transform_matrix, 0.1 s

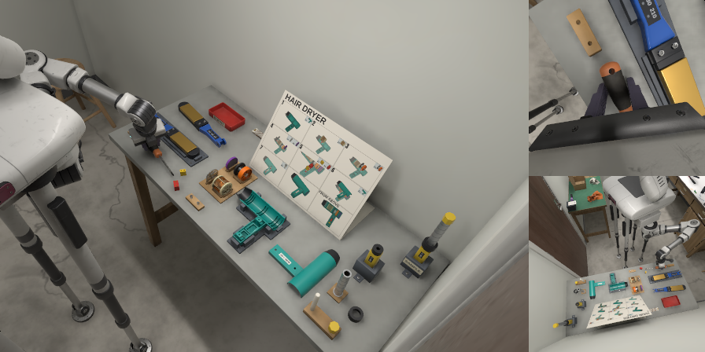R 568 -16 33, 26 23 -94, 84 -54 10, 36. Base. Camera -140 -793 1021, 60 27 -75, 48 -87 7
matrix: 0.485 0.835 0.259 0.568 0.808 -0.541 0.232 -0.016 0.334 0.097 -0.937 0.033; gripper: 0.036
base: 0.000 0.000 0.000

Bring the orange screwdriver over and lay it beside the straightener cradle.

matrix: 0.485 0.835 0.260 0.568 0.809 -0.542 0.229 -0.016 0.332 0.099 -0.938 0.019; gripper: 0.028
